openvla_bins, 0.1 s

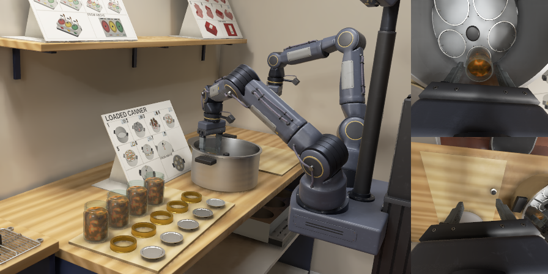R 286 -104 1976, -7 97 25, -33 21 -92, 76. L 18 54 1799, -7 97 25, -70 14 -70, 74. Base. Camera 613, 7 -97 -25

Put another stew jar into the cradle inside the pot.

128 128 128 128 128 128 175 128 123 127 128 128 128 172 128 128 128
